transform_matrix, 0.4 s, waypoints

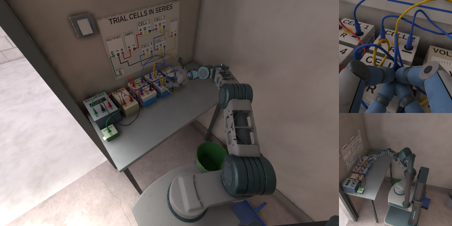R 645 -309 119, 80 35 -48, 0 -81 -59, 4, tips 0 -14 156, 13 0 156, 0 9 155, -9 0 155. Base. Head -34 50. Camera 4 120 690, 53 -36 -77, -56 -83 0
matrix: 0.596 -0.002 0.803 0.645 -0.472 -0.810 0.348 -0.309 0.650 -0.586 -0.484 0.119; gripper: 0.004; thumb: 0.000 -0.014 0.156; index: 0.013 0.000 0.156; middle: 0.000 0.009 0.155; ring: -0.009 0.000 0.155
base: 0.000 0.000 0.000
head: -0.592 0.873

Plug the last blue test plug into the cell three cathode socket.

matrix: 0.596 -0.002 0.803 0.645 -0.472 -0.810 0.348 -0.309 0.650 -0.587 -0.484 0.115; gripper: 0.000; thumb: 0.000 -0.001 0.149; index: -0.008 0.000 0.143; middle: 0.000 -0.009 0.143; ring: 0.009 0.000 0.143
